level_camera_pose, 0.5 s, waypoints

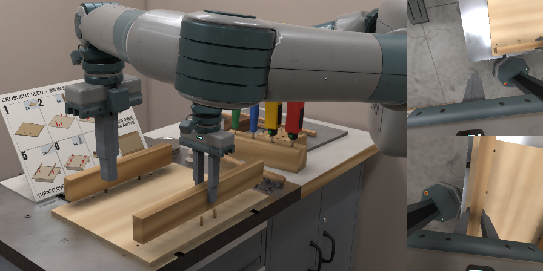R 10 545 1157, 0 100 0, -76 0 65, 30. L -164 367 866, 0 100 0, 66 0 75, 0. Base. Camera 624, 0 32 95, 100 -1 0
R503636539500600500424500565030 L459592466500600500566500575000 B500500500

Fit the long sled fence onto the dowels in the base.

R496636544500600500425500566000 L459592467500600500566500575000
